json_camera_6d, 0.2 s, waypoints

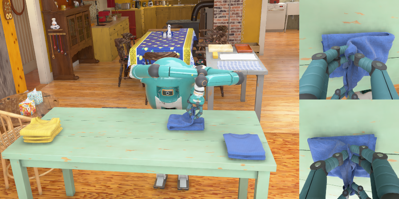R 290 55 2054, -16 92 37, 97 20 -9, 1, tips 0 -9 143, 12 9 145, -12 8 144. L 271 105 1937, -14 91 39, -98 -19 9, 0, tips 0 7 143, 12 -8 145, -12 -6 144. Base. Camera 1661, -4 -93 -35
{"right": {"position": [0.290, 0.055, 2.054], "rotation": [0.161, -0.346, 0.924, 0.975, 0.204, -0.093], "gripper": 0.001, "thumb": [0.000, -0.009, 0.143], "index": [0.012, 0.009, 0.145], "middle": [-0.012, 0.008, 0.144]}, "left": {"position": [0.271, 0.105, 1.937], "rotation": [-0.158, 0.364, -0.918, -0.977, -0.193, 0.092], "gripper": 0.000, "thumb": [0.000, 0.007, 0.143], "index": [0.012, -0.008, 0.145], "middle": [-0.012, -0.006, 0.144]}, "base": [0.000, 0.000, 0.000]}

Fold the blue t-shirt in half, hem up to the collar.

{"right": {"position": [0.299, 0.063, 2.056], "rotation": [0.160, -0.343, 0.926, 0.975, 0.202, -0.094], "gripper": 0.000, "thumb": [0.000, 0.008, 0.134], "index": [0.012, -0.005, 0.139], "middle": [-0.012, -0.004, 0.138]}, "left": {"position": [0.279, 0.113, 1.939], "rotation": [-0.157, 0.366, -0.917, -0.976, -0.200, 0.087], "gripper": 0.000, "thumb": [0.000, -0.009, 0.135], "index": [0.012, 0.005, 0.138], "middle": [-0.012, 0.005, 0.138]}, "base": [0.000, 0.000, 0.000]}
